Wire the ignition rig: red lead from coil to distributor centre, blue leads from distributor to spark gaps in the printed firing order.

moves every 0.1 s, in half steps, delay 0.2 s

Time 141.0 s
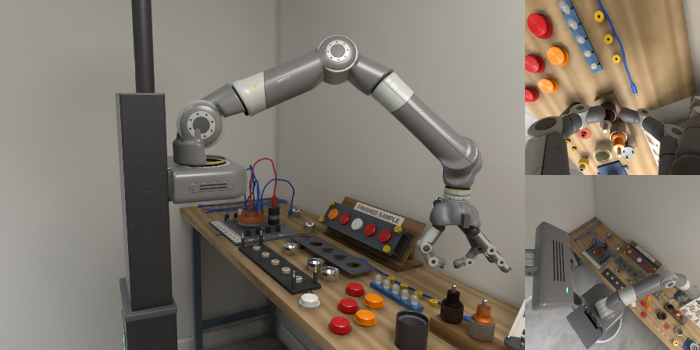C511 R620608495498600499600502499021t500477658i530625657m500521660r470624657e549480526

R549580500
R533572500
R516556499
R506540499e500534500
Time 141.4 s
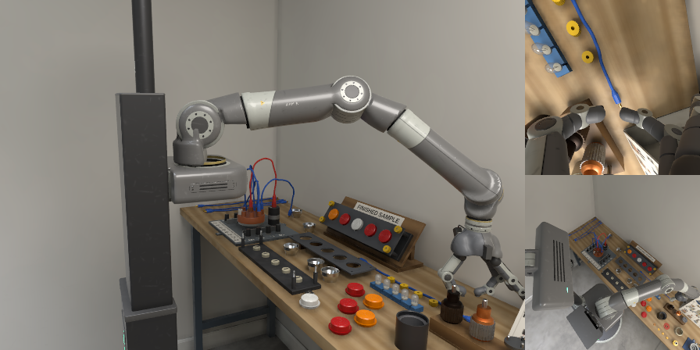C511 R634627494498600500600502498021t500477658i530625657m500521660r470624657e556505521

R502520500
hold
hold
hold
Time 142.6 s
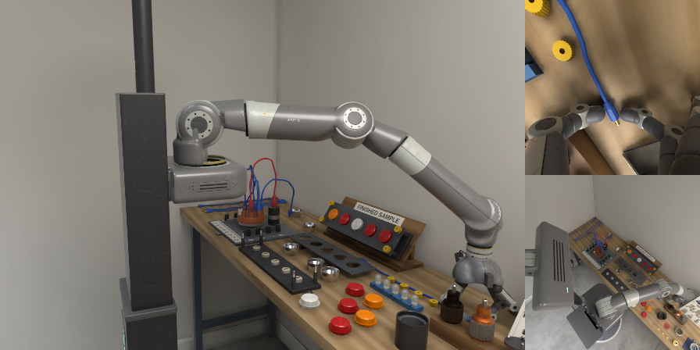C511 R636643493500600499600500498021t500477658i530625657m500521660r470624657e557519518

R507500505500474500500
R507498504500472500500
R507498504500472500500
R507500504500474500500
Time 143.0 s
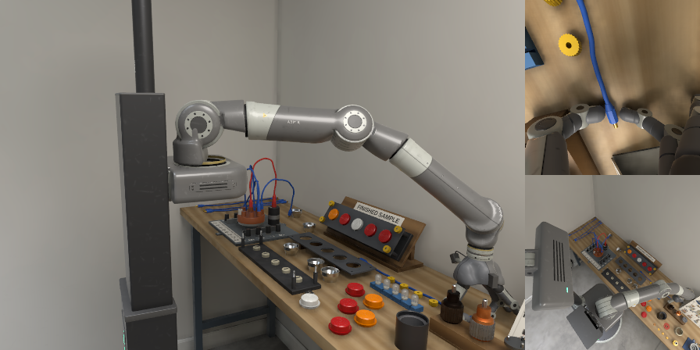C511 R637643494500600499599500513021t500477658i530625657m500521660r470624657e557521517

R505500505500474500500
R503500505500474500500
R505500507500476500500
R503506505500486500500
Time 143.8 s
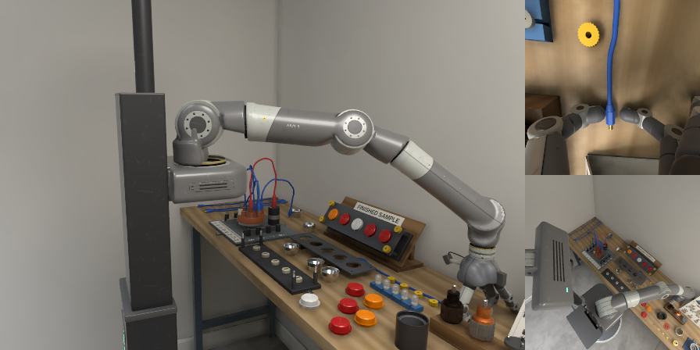C511 R639643495500600499588500547021t500477657i530625657m500521659r470624657e556523516

Rt500503501m500496501
Rt500501499i500499501m500496498
Rt500508495i500494505m500485491r500497503
Rt500515490i500493506m500475483r500493506
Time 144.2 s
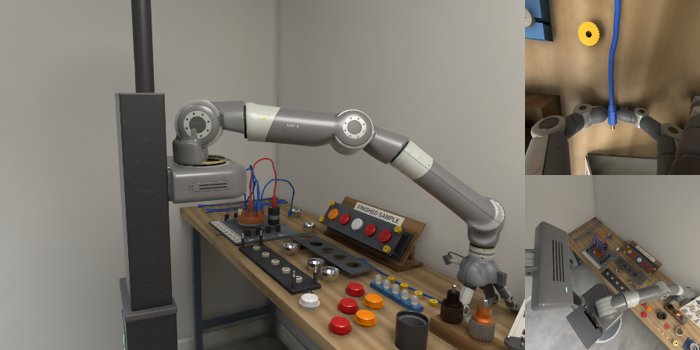C511 R639643495501600499588500548012t500481658i530625657m500516660r470624657e556523516

R500504500t500517490i500493506m500473482r500491507
R498500500t500518490i500492506m500473483r500489508
Ri500492506r500490507
Ri500492506r500493506
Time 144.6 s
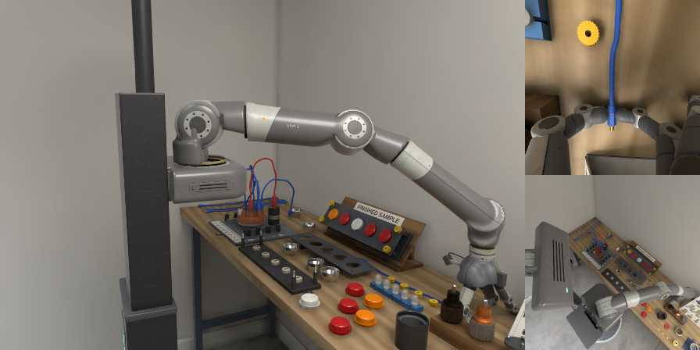C511 R639644495501600499588499548008t500482656i530621660m500514658r470620661e556523516

Ri500492505
Ri500492505m500472482r500495504
hold
Ri500492505r500493505
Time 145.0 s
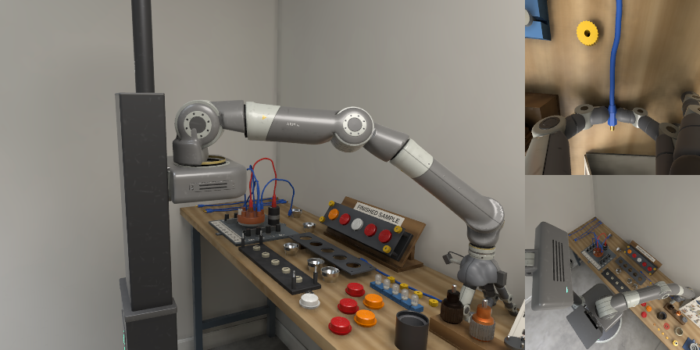C511 R640643495503600500588498548007t500483656i530615665m500514658r470614666e556522516

R494504499
R494488499
R492470500i500492505r500495504
R493444503i500492505
R493422507i500492505
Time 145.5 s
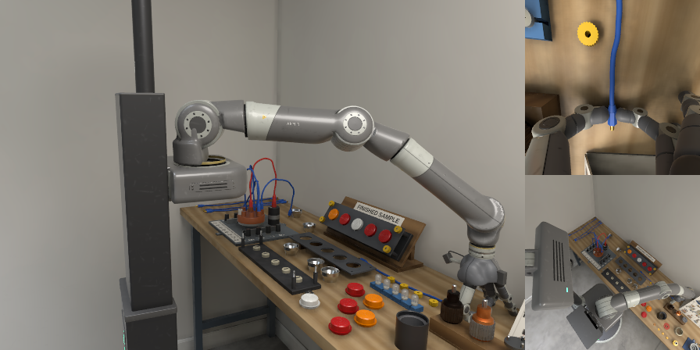C511 R639642495502600500588498548007t500483656i530610667m500514658r470611668e557520516

R489404512505500505500i500492504
R484394519509500508500i500492504
R481390525513502509500e484420509
R477390532515502509500
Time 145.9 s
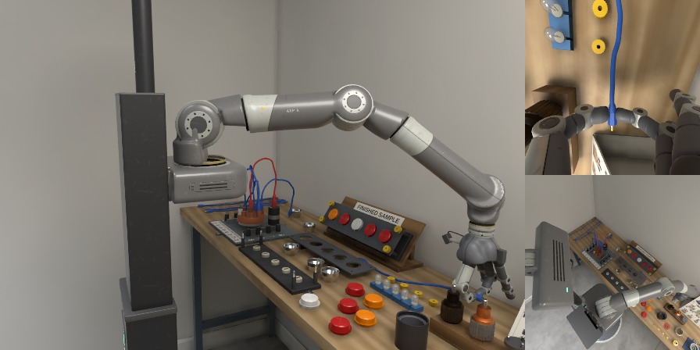C511 R638626497500600501588499548007t500483656i530600673m500514658r470606672e556505518

R475390536516500511500
R475390534516500511500
R474394538518500512500
R473396546522500514500
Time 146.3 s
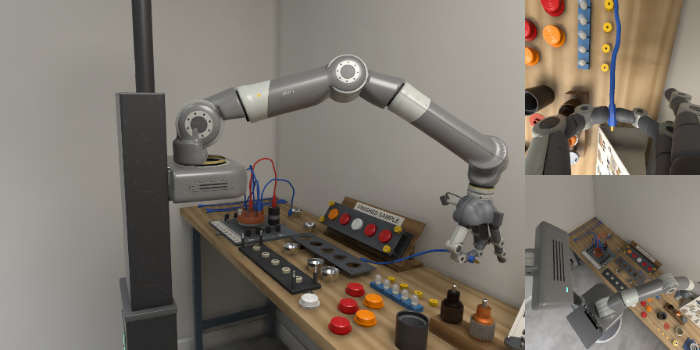C511 R633605503496600509588500547007t500483656i530596676m500514658r470606672e552488519

R469398551523498517500
R471400551525498517500
R471402551525498517500
R469402553525498517500
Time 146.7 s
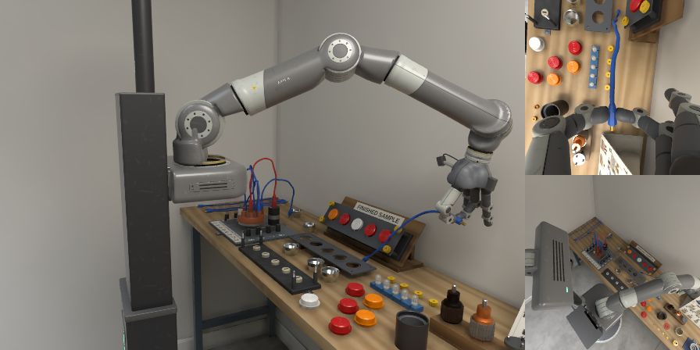C511 R626579514486596524588501548007t500483656i530595676m500514658r470606672e547476518

R466404558525498517500
R466406560526498515500
R465410562524498515500
R460414566523498517500
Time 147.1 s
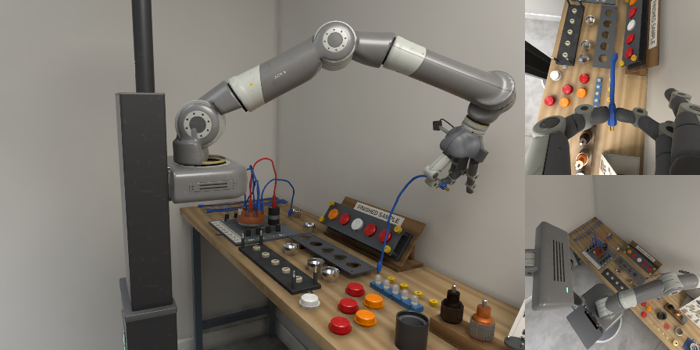C511 R619557526475588541587502550007t500483656i530595676m500514658r470606672e543469516

R454420568523498517500e482476509
R446430569523496517500e475470511
R429450569522496514500
R413468566518498514500
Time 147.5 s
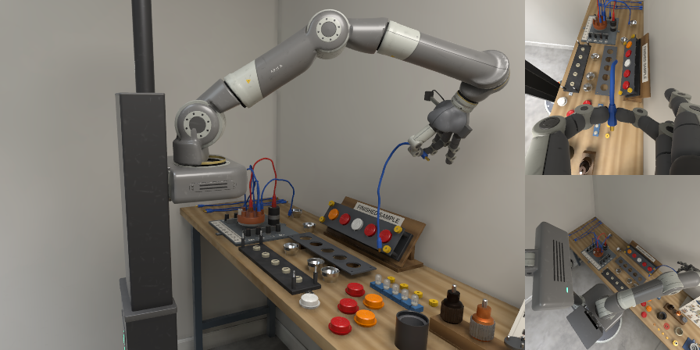C511 R610538540466577554586503551007t500483656i530595676m500514658r470606672e539462517

R404482564516500513500
R402490564516500511500
R400494564516498511500
R400496562514498511500
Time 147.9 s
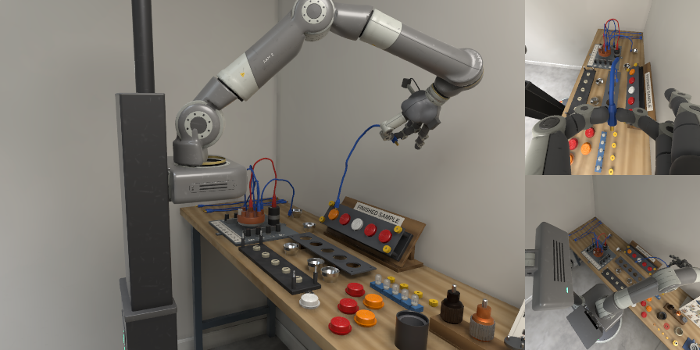C511 R592530555458566563585504553007t500483656i530595676m500514658r470606672e529450520

R400496562514498511500
R400498564513498509500e453466521
R402502564511498508500
R404504562509498508500
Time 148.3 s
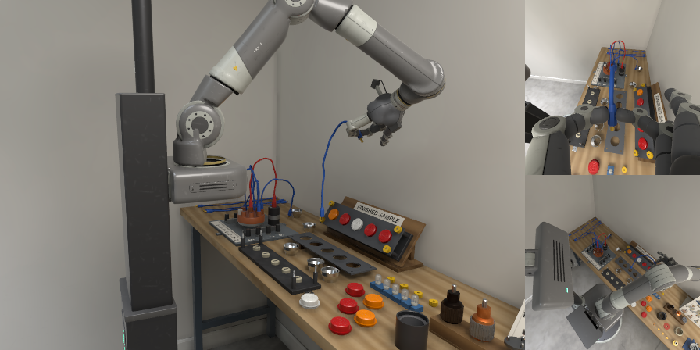C511 R570529569453555569584504554007t500483656i530595676m500514658r470606672e517440523

R411506556507498505500
R424506546505498505500
R442504535504498503500
R458502528504498503500
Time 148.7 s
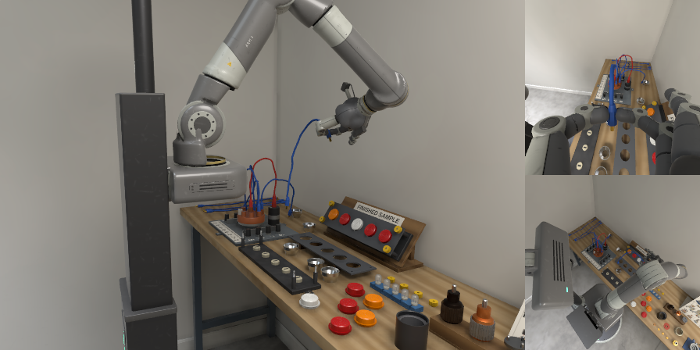C511 R551529581450549572583504555007t500483656i530595676m500514658r470606672e507434527

R477502514
hold
hold
hold
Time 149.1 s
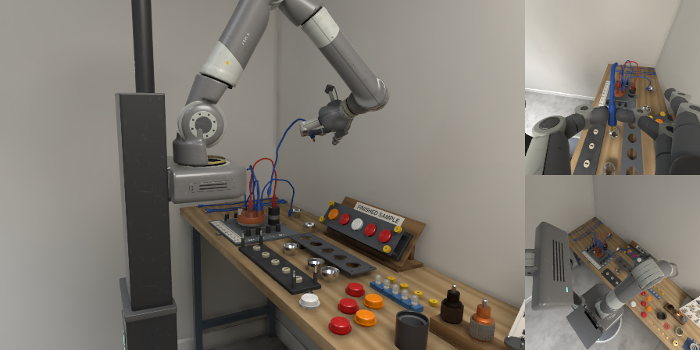C511 R539530589448546572583505556007t500483656i530595676m500514658r470606672e503432528

hold
hold
hold
hold
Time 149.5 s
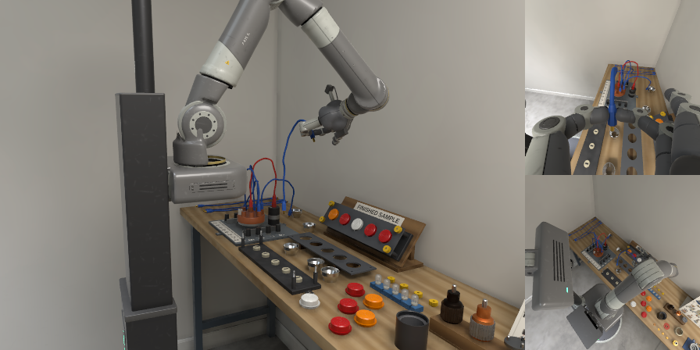C511 R539530588448546572583505556007t500483656i530595676m500514658r470606672e503432528

hold
hold
hold
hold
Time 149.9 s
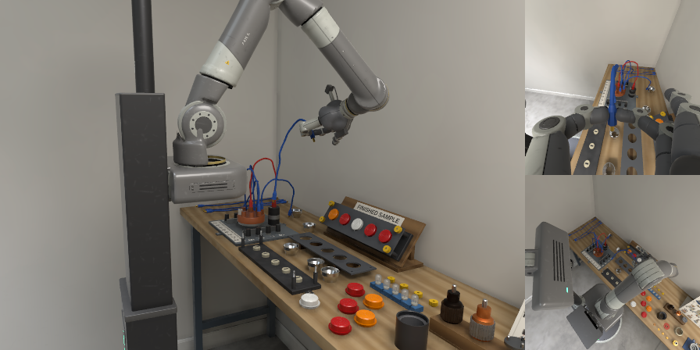C511 R539530588448546572583505556007t500483656i530595676m500514658r470606672e503432528

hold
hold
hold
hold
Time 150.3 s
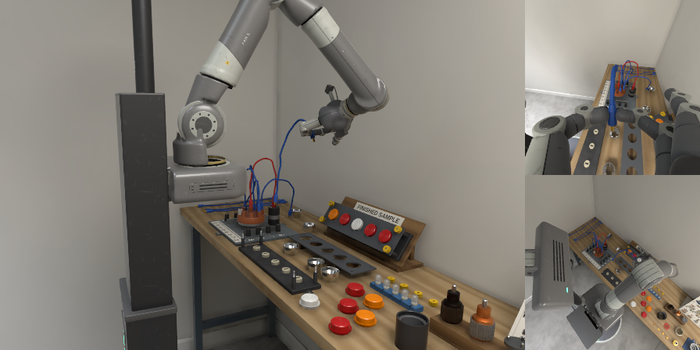C511 R539530588448546572583505556007t500483656i530595676m500514658r470606672e503432528

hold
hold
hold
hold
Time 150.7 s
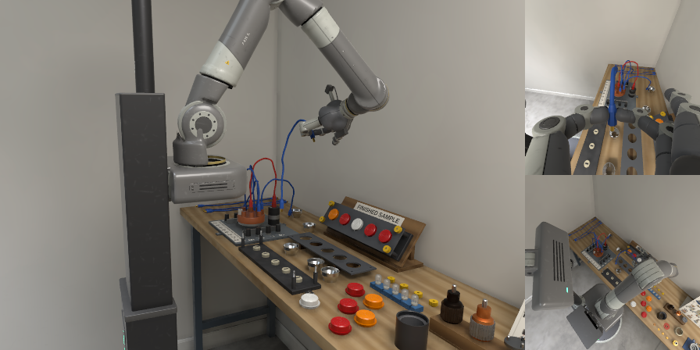C511 R539530588448546572583505556007t500483656i530595676m500514658r470606672e503432528

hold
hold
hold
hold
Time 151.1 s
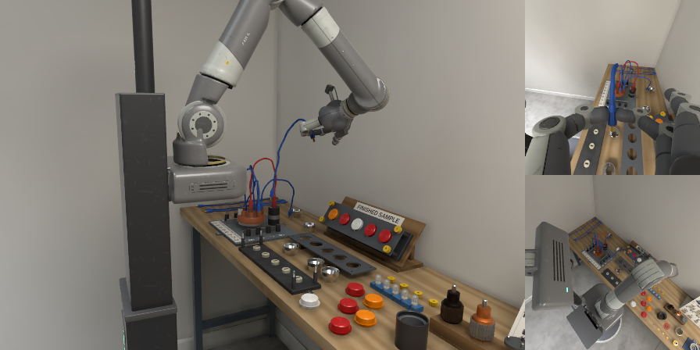C511 R539530588448546572583505556007t500483656i530595676m500514658r470606672e503432528

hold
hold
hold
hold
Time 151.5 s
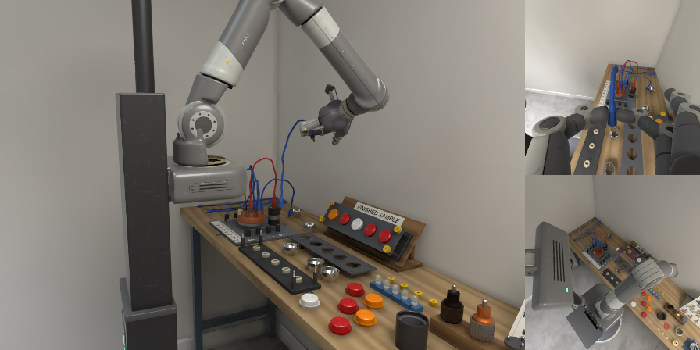C511 R539530588448546572583505556007t500483656i530595676m500514658r470606672e503432528

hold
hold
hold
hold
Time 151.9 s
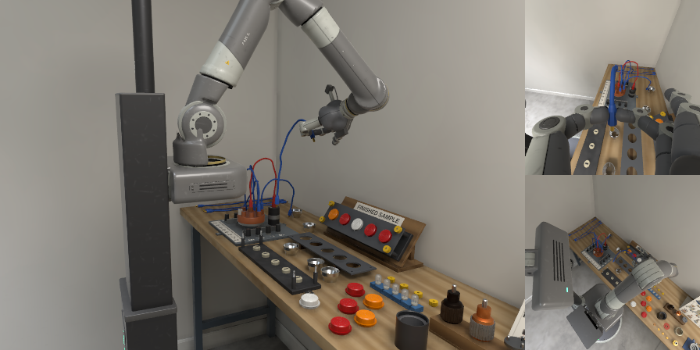C511 R539530588448546572583505556007t500483656i530595676m500514658r470606672e503432528

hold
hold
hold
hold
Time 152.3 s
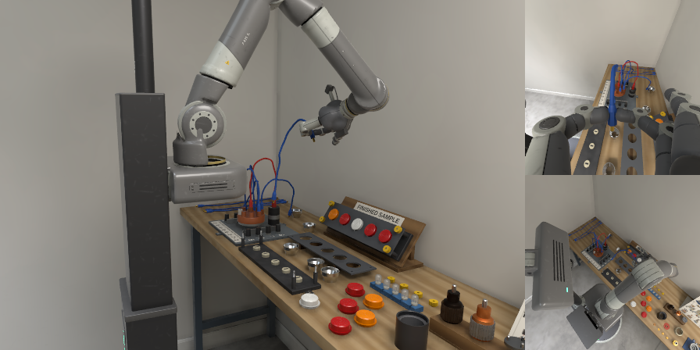C511 R539530588448546572583505556007t500483656i530595676m500514658r470606672e503432528

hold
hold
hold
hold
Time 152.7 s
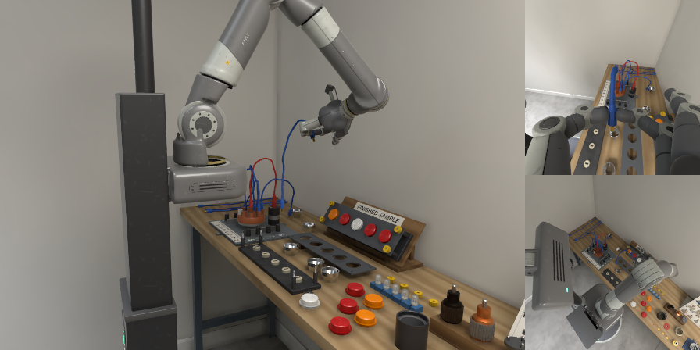C511 R539530588448546572583505556007t500483656i530595676m500514658r470606672e503432528

R486500509502500500500
R469502522504498501500
R453504533504498503500
R438506543505498505500
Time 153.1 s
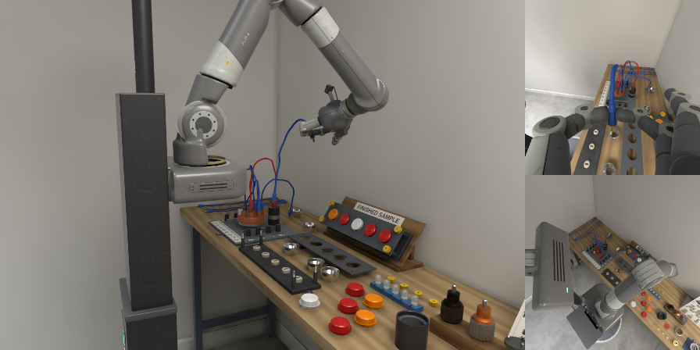C511 R538530589448545573583505556007t500483656i530595676m500514658r470606672e502431528

R422506552507498505500
R413508560507498504500
R409514569507498505500
R413518577507498505500
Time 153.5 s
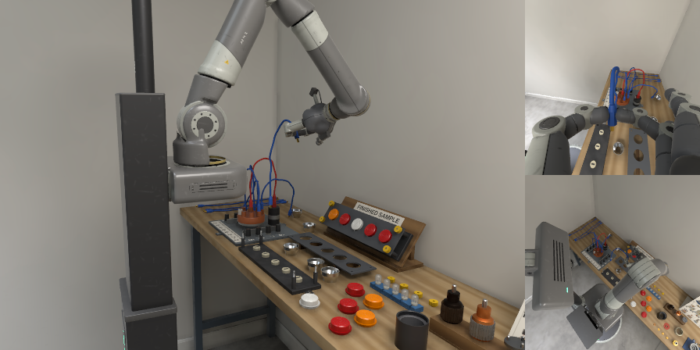C511 R524531599446541573582505558007t500483656i530595676m500514658r470606672e498430530

R421524580507496505500
R424528583505496505500
R428532586505496503500
R429534588505496503500e515524558
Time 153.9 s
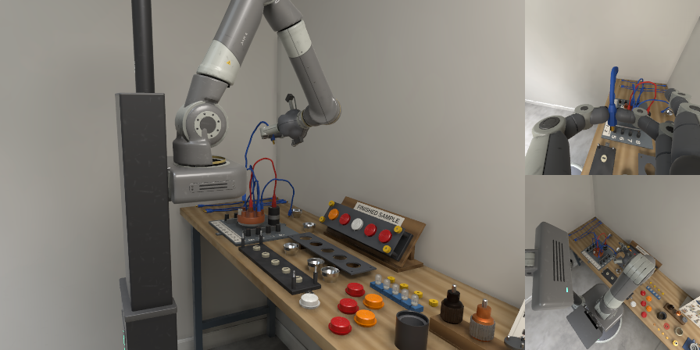C511 R505535615442535574580505560007t500483656i530595676m500514658r470606672e496430536

R432542586505498503500e518530565
R436548585504500503500e521536567
R443558582
R450568578
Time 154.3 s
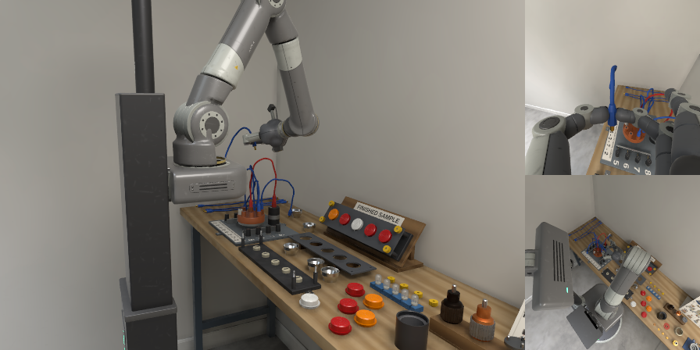C511 R489543635439530573577505563007t500483656i530595676m500514658r470606672e500435549

R469584563
R491598543
R522604514502504500500
R549604491502506500500
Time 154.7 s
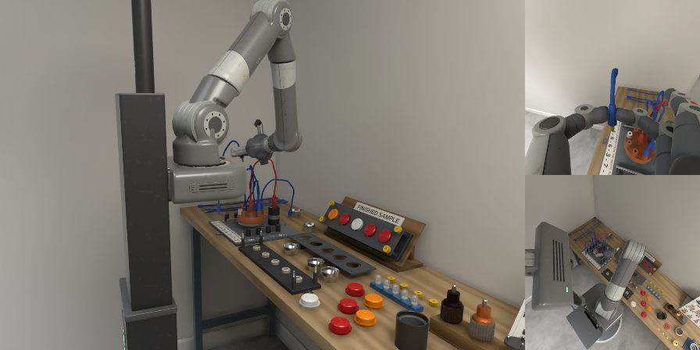C511 R478559651438529573577506563007t500483656i530595676m500514658r470606672e507447565

R562602484500508498500
R564598488498510498500e554582517
R567596499498514500500e546584517
R569594512500518500500
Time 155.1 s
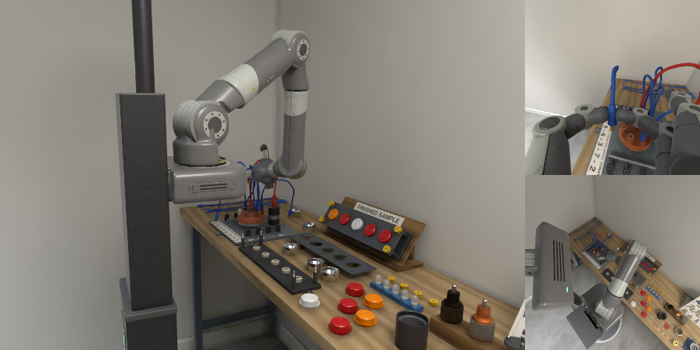C511 R486581652440528575579505561007t500483656i530595676m500514658r470606672e521467573

R565592521500518500500
R554592525500516498500
R527588526498512498500
R505580525
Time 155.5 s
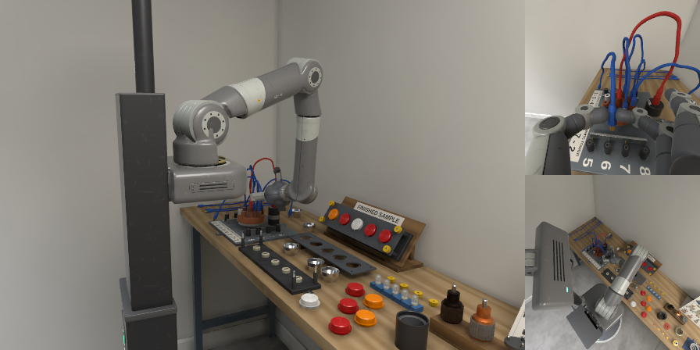C511 R501603654449528581585506552007t500483656i530595676m500514658r470606672e531487576

R496562522
R495544513
R499522506
hold
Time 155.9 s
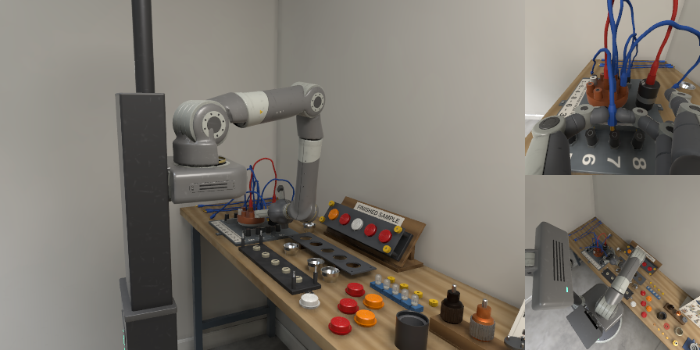C511 R504620660453529583588505548007t500483656i530595676m500514658r470606672e533504580

hold
hold
hold
R502502498
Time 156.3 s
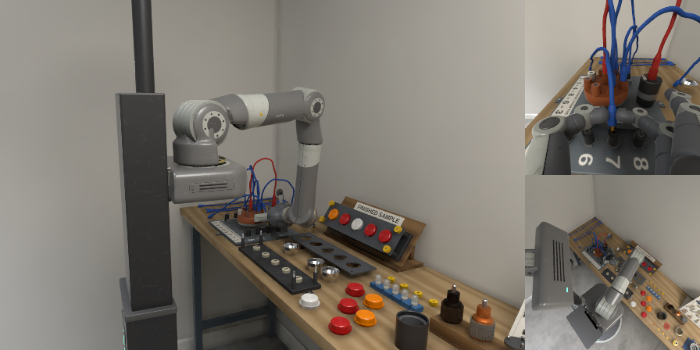C511 R504623660453529584588505547007t500483656i530595676m500514658r470606672e533507581

R506504499
R506506499e500508502
R502508500e497510505
R497506504e497508505
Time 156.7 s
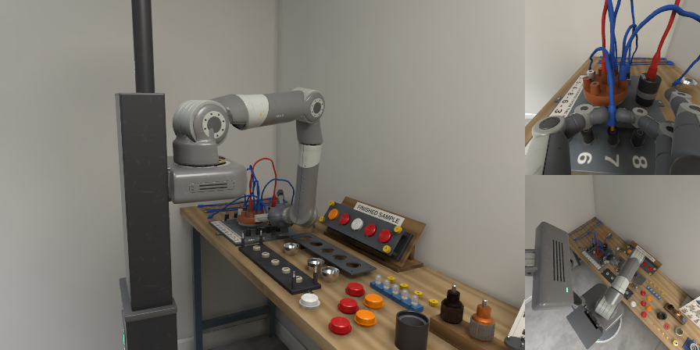C511 R504623660453529584588505547007t500483656i530595676m500514658r470606672e533507581

R497504505e497502504
R495502505e497502504
R495502503e497504504
R501504496
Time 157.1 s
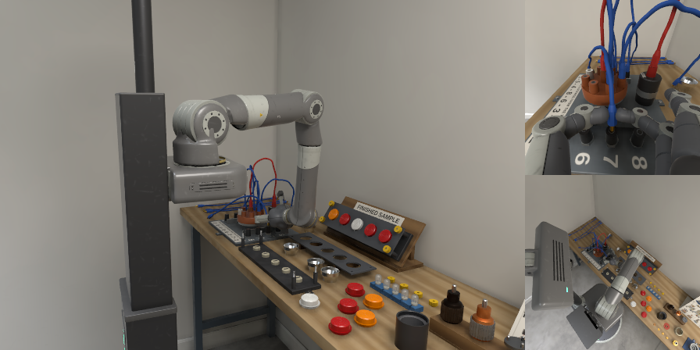C511 R505625661453529584588505547007t500483656i530595676m500514658r470606672e533508582

R504506489
R507506485
R509506484
R509508484
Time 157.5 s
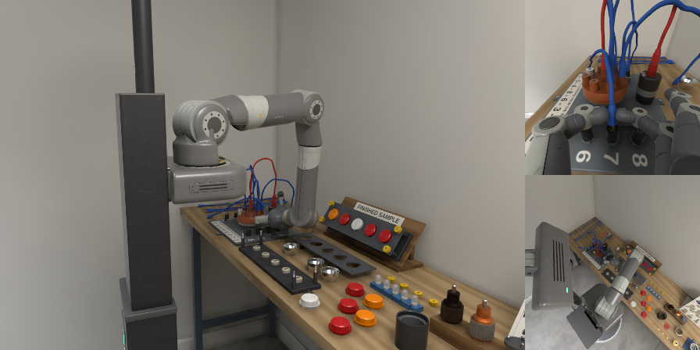C511 R505625660453529584588505547007t500483656i530595676m500514658r470606672e533509581

R509510484
R507510487t500519489i500499500m500471481
R504510491
R504514493
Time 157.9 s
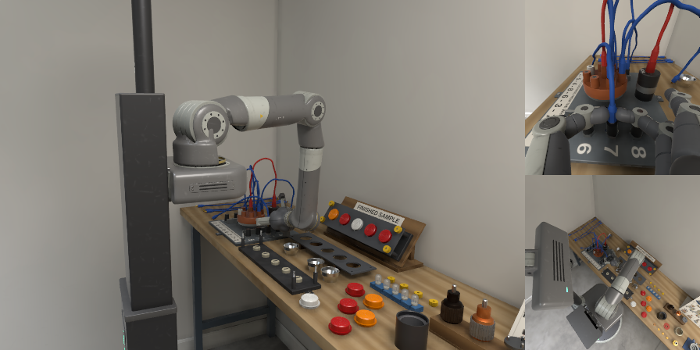C511 R506626658453529584588505547007t500484656i530595676m500514660r470606672e534510580

R503516495m500470478
R501520496
R500520498
R500520498
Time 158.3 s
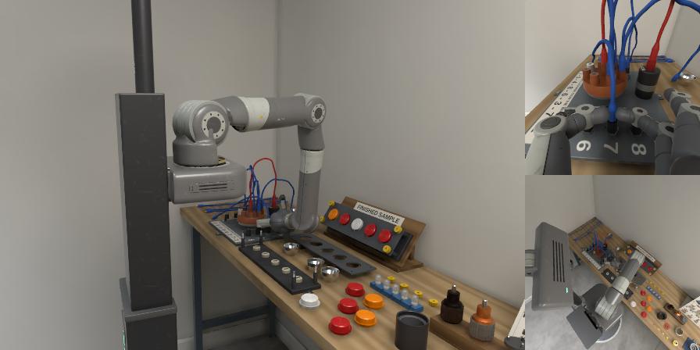C511 R506628658453528584588505547007t500484657i530594676m500514660r470606672e535511580

hold
hold
R500508498t500509495m500483491r500501499
R500500500t500500501m500499500r500501500
R500498498t500498500m500501500r500501500
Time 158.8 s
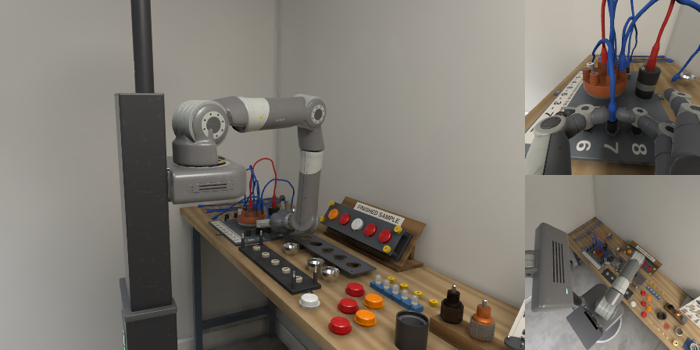C511 R506628658454528584588505547007t500484657i530594676m500514660r470606672e535512580

R500498498t500497500m500503500
R504494493t500496499m500503499
R507488483i500502499m500504500r500501499
R513482474t500498500i500507497m500503500r500505497
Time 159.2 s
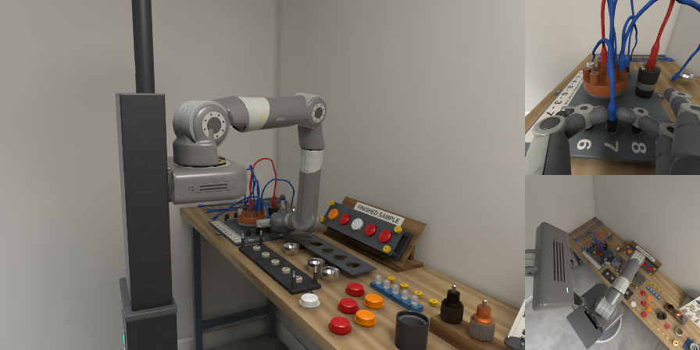C511 R506628658454529584588505547010t500482657i530594676m500516661r470606671e535511580

R514478468t500497501i500518490m500503500r500512492
R503468466496498497500i500520489r500510493
R482456468491494492500i500519488r500514489
R452446476483490484500i500512491r500510492
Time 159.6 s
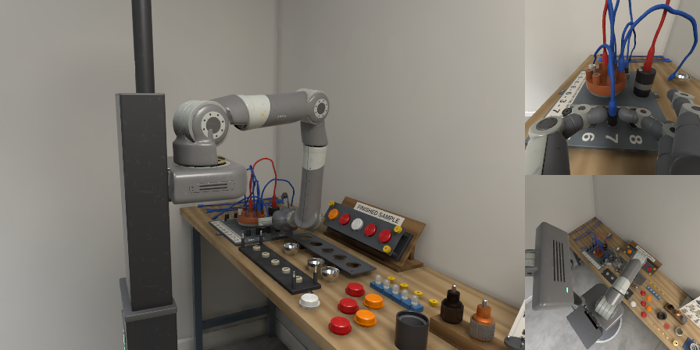C511 R509624652454529584588505547017t500479657i530602673m500520660r470608670e537507576

R424440481476488479500i500508493r500508494
R409434486474488478500r500505496
R405432487476488479500i500504497r500505496
R402432489475488481500r500505496
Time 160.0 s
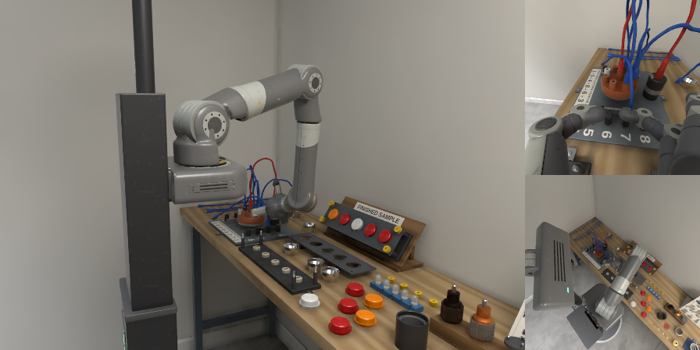C511 R499613646453544577586502552020t500477658i530621660m500521660r470618663e528485579

R400436492475488481500
R396446508476488479500
R397456524474486476500
R410478541476488479500
